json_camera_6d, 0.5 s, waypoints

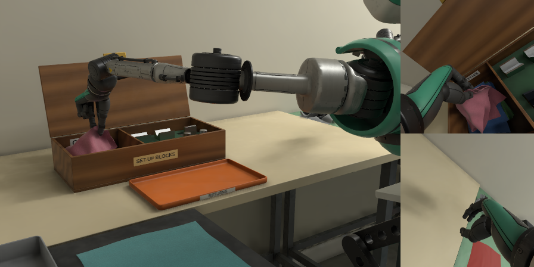R 500 -117 1502, 1 96 27, -53 -22 82, 22, tips 15 28 124, 23 66 125, 6 65 125, -10 40 66, -22 39 60. L -274 -14 1216, -5 93 37, 53 34 -78, 0, tips 14 -35 126, 23 -49 125, 5 -51 127, -10 -43 56, -22 -41 51. Base. Camera 434, -1 -96 -27
{"right": {"position": [0.500, -0.117, 1.502], "rotation": [-0.850, 0.147, -0.506, -0.527, -0.224, 0.820], "gripper": 0.022, "thumb": [0.015, 0.028, 0.124], "index": [0.023, 0.066, 0.125], "middle": [0.006, 0.065, 0.125], "ring": [-0.010, 0.040, 0.066], "little": [-0.022, 0.039, 0.060]}, "left": {"position": [-0.274, -0.014, 1.216], "rotation": [0.846, -0.163, 0.507, 0.531, 0.340, -0.777], "gripper": 0.000, "thumb": [0.014, -0.035, 0.126], "index": [0.023, -0.049, 0.125], "middle": [0.005, -0.051, 0.127], "ring": [-0.010, -0.043, 0.056], "little": [-0.022, -0.041, 0.051]}, "base": [0.000, 0.000, 0.000]}

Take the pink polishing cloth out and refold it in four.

{"right": {"position": [0.500, -0.117, 1.502], "rotation": [-0.850, 0.147, -0.506, -0.527, -0.224, 0.820], "gripper": 0.023, "thumb": [0.015, 0.028, 0.124], "index": [0.023, 0.066, 0.125], "middle": [0.006, 0.065, 0.125], "ring": [-0.010, 0.041, 0.065], "little": [-0.021, 0.039, 0.059]}, "left": {"position": [-0.274, -0.043, 1.202], "rotation": [0.847, -0.166, 0.506, 0.531, 0.328, -0.781], "gripper": 0.000, "thumb": [0.017, -0.057, 0.118], "index": [0.022, -0.044, 0.123], "middle": [0.005, -0.040, 0.121], "ring": [-0.011, -0.043, 0.056], "little": [-0.021, -0.041, 0.051]}, "base": [0.000, 0.000, 0.000]}
